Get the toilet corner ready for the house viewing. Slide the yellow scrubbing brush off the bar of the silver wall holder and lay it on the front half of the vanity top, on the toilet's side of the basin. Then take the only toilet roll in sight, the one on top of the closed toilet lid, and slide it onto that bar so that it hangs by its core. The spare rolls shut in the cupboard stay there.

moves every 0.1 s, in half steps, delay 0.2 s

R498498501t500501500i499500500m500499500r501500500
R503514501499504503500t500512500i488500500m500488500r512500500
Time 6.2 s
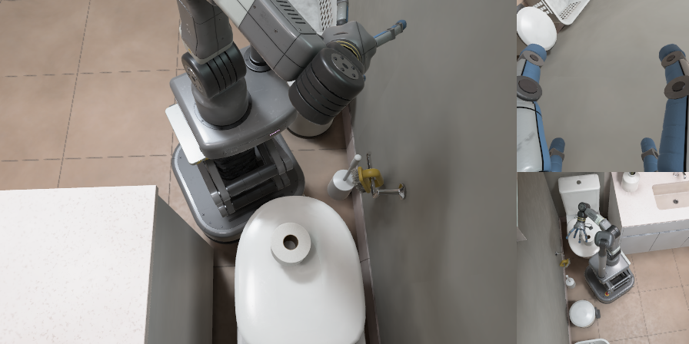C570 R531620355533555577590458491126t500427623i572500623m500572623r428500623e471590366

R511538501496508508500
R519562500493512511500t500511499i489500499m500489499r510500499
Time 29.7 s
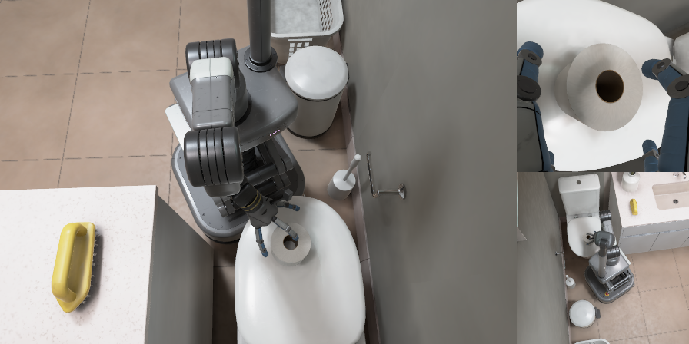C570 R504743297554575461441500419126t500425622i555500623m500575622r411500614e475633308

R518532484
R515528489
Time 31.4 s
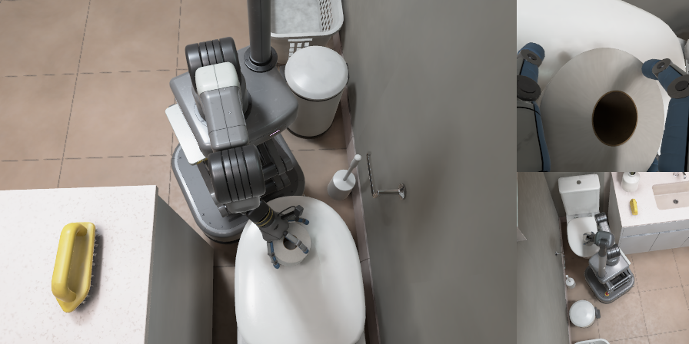C570 R511755291555574461441501419126t500427623i555500623m500572623r411500613e482645305

Rt500507501m500490502
Rt500506501m500490501
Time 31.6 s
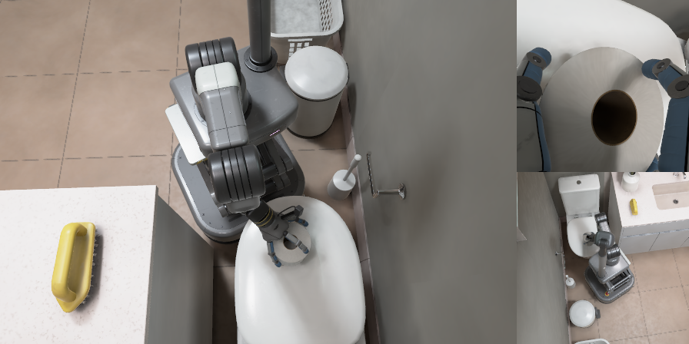C570 R511755291555574461441501419122t500432624i555500623m500567625r411500613e482645305

Rt500505500m500491501
Rt500504499m500493500
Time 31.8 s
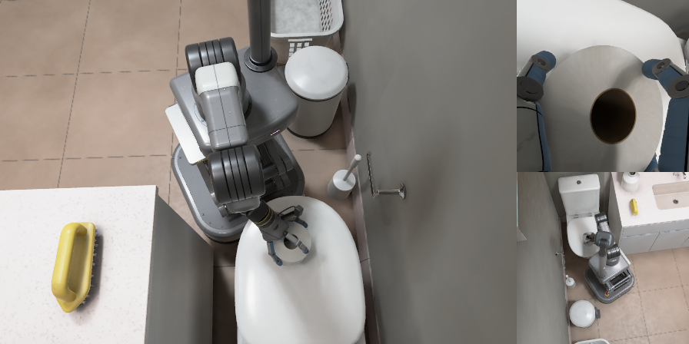C570 R511755291555574461441501419113t500436625i555500623m500562626r411500613e482645305

Rm500493500
Rt500506500
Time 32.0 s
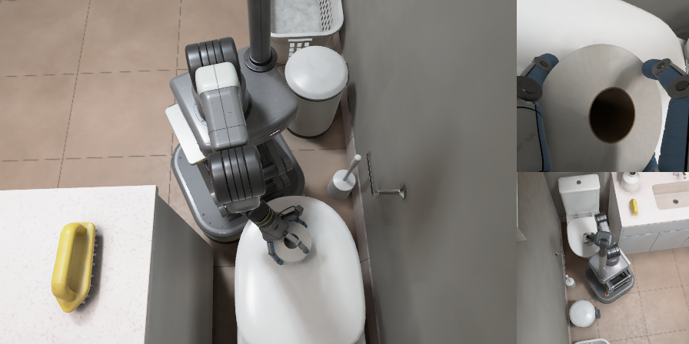C570 R511755291554574461441501419106t500439625i555500623m500559626r411500613e482645305

R498496501t500509500m500493500
Rt500506499m500497499
Rt500513500m500492500
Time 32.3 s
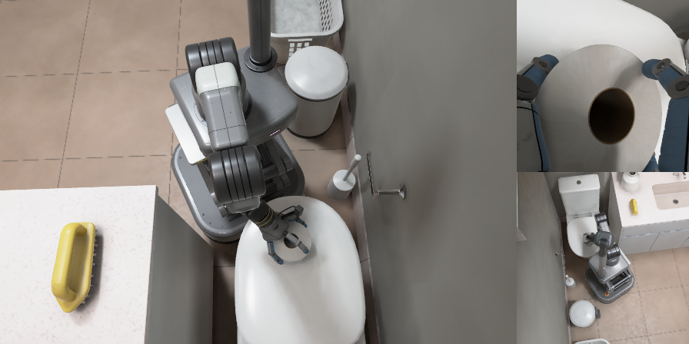C570 R511755291554574461441501419104t500440624i555500623m500558626r411500613e482645305

Rt500516500
Rt500521500
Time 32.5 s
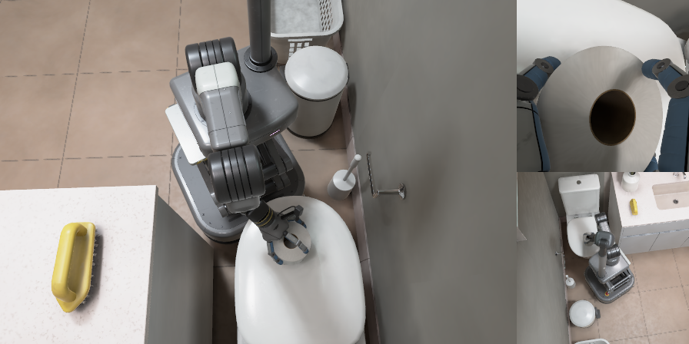C570 R511755291554574461441501419103t500442624i555500623m500559625r411500613e482645305

Rt500523500
Rt500523499
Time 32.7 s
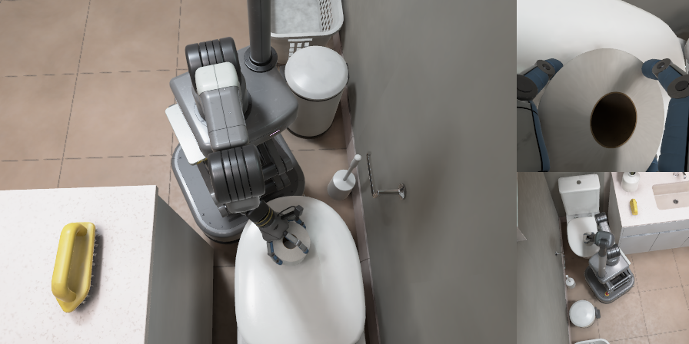C570 R511755291554574461441501419102t500445624i555500623m500561624r411500613e482645305

Rt500521498
hold
